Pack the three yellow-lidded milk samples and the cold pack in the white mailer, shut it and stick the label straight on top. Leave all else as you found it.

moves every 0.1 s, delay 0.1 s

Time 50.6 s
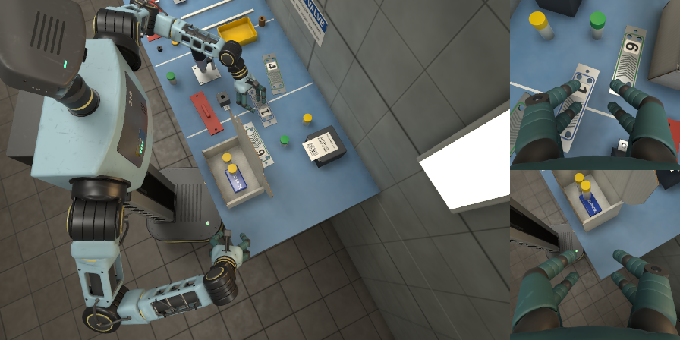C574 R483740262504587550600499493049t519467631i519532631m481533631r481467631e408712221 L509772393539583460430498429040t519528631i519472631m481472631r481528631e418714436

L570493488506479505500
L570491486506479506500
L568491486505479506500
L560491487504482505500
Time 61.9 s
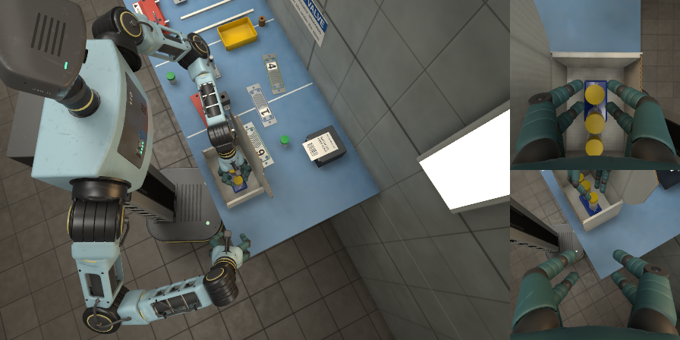C574 R483740262504586550600500493049t519467631i519532631m481533631r481467631e408712221 L485766320518590461409500458033t519525631i519476631m481476631r481525631e452718414

L484435508501505500500t500505500i500494500m500494500r500505500
L480434511500507500500t500504500i500495500m500495500r500505500
L479434513500507500500t500505500i500494500m500495500r500506500
L482433515500508500500t500506500i500494500m500494500r500506500e517481508
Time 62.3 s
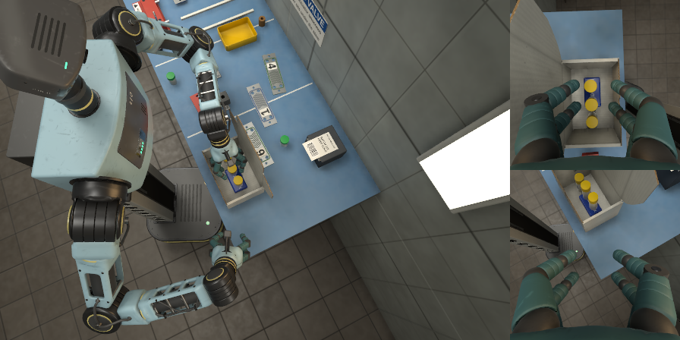C574 R483740262504586550600500493049t519467631i519532631m481533631r481467631e408712221 L480745322516590460407500464045t519531631i519470631m481470631r481530631e455713417

L488433517500507500500e520478507
L498434521500507501500
L507435525500507500500
L518439529499507500500
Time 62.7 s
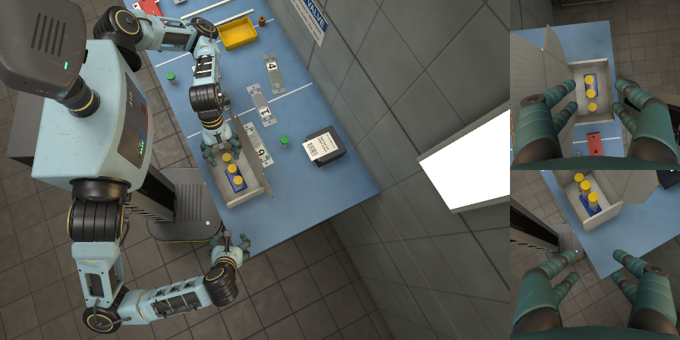C574 R483740262504586550600500493049t519467631i519532631m481533631r481467631e408712221 L478723328513590459404500471053t519535631i519466631m481466631r481534631e461706420

L527445532499507500500
L536455537498507500500
L542466541498506500500
L547484545498506499500
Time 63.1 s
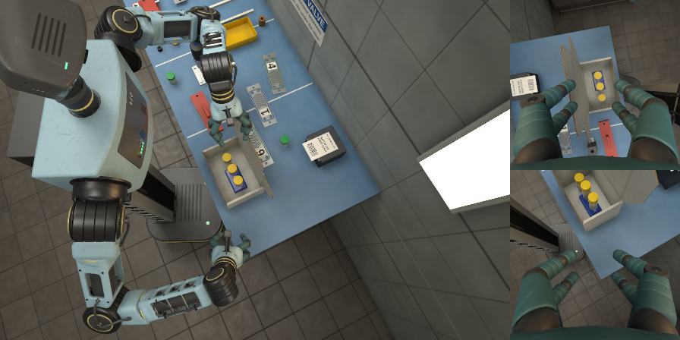C574 R483740262504586550600500493049t519467631i519532631m481533631r481467631e408712221 L489708339509590456402500478053t519535631i519465631m481465631r481534631e463698425

L549499547498505499500
L548513547497505499500
L548521546497505499500
L547526546498505499500
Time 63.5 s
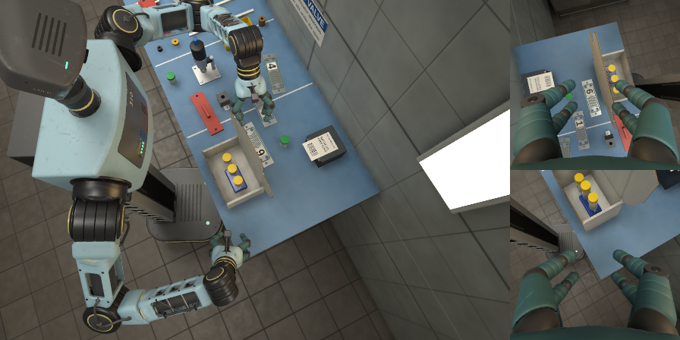C574 R483740262504586550600500493049t519467631i519532631m481533631r481467631e408712221 L505710353507588453401499485054t519535631i519465631m481465631r481534631e459696432

L546528545498505499500
L540525539498504499500
L532521532
L520513520
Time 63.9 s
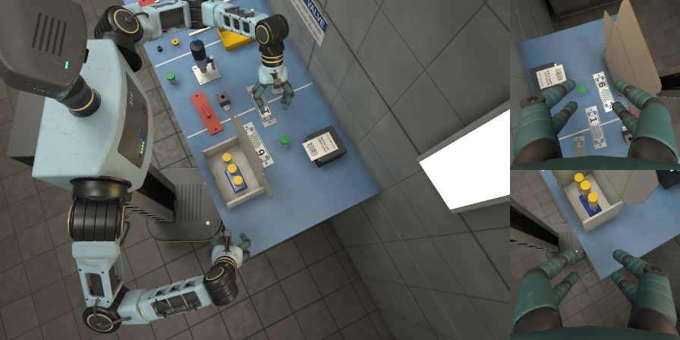C574 R483740262504586550600500493049t519467631i519532631m481533631r481467631e408712221 L519718366504586450401499490054t519535631i519465631m481465631r481534631e457696434

L509507510
L502502503500500499500
hold
hold
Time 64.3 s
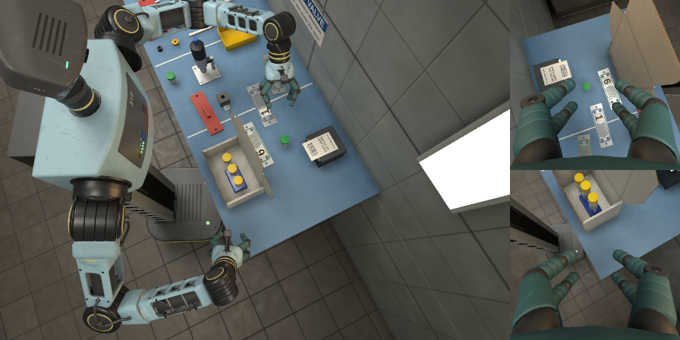C574 R483740262504586550600500493049t519467631i519532631m481533631r481467631e408712221 L522719368505586450400500490054t519535631i519465631m481465631r481534631e457697434

hold
B498500504
B493499515
B486498531
B479497547
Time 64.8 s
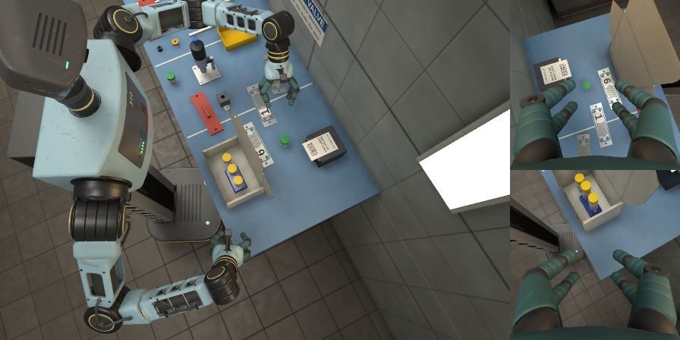C574 R484740264503586550600500495049t519467631i519532631m481533631r481467631e409712221 L519720371506586450401500487054t519535631i519465631m481465631r481534631e450697436

B474497560
B470496568
B468495572
B468495571
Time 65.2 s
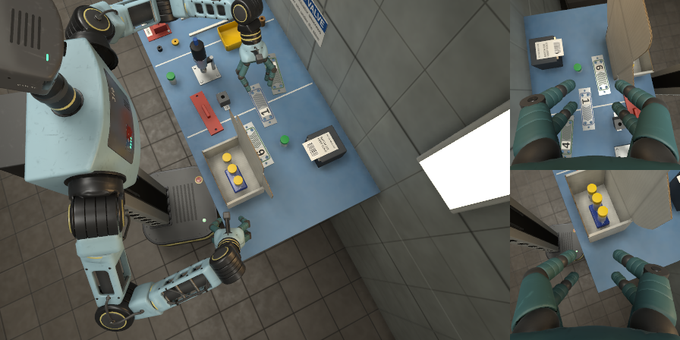C574 R482740278494586550599499513049t519467631i519532631m481533631r481467631e417712223 L498719390515586452405500470054t519535631i519465631m481465631r481534631e417697441

B471495566
B475496556
B481497543
B488499527
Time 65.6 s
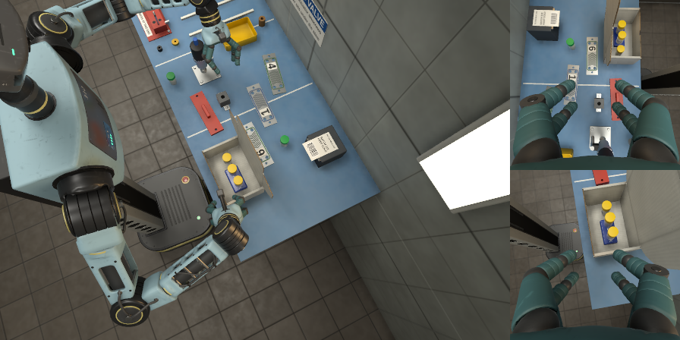C574 R478740291485586548595499531049t519467631i519532631m481533631r481467631e425712225 L474719404524586455412500453054t519535631i519465631m481465631r481534631e388697440

B495500512
L501501501
hold
hold
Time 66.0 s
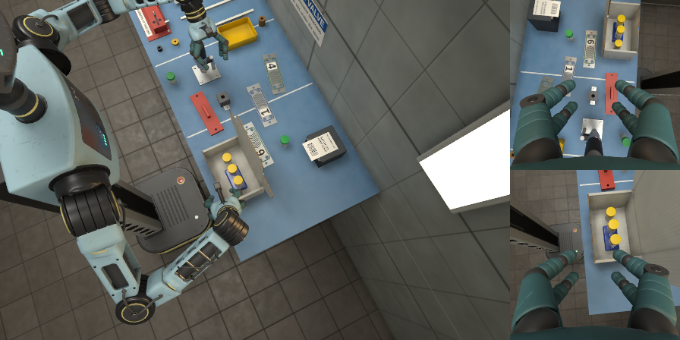C574 R478740294483586547594500534049t519467631i519532631m481533631r481467631e426712226 L470719407525586456413500450054t519535631i519465631m481465631r481534631e384697440

hold
hold
hold
hold
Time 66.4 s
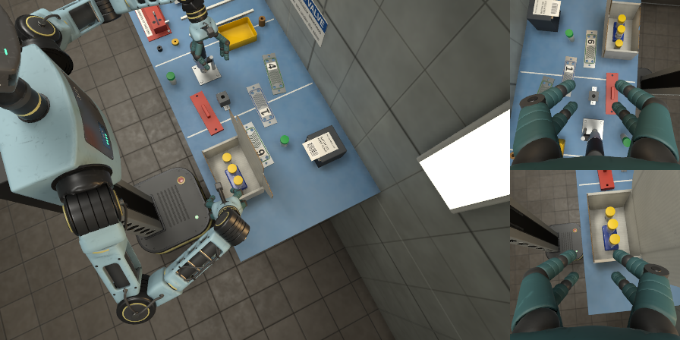C574 R477740294483586548594499534049t519467631i519532631m481533631r481467631e425712226 L470719406525586456413500450054t519535631i519465631m481465631r481534631e384697440

hold
R505486514501501500500 L496510483501505494500
R510472528503502501500 L492521467501510489500
R514460540504504501500 L489530453502514484500
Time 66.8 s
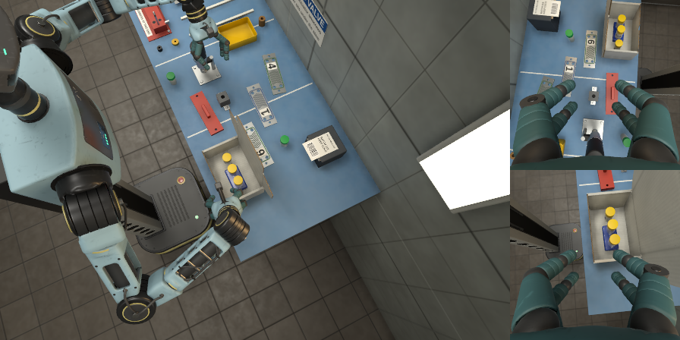C574 R478738296484586548594500533049t519467631i519532631m481533631r481467631e429712227 L469721404526586456412503452054t519535631i519465631m481465631r481534631e382698440

R516457544505504502500 L488532449502515483500
R517456546505504501500 L489532449503515482500
R517455546506504501500 L490531450504515481500
R517455546506504501500e548488527 L491530453504515481500
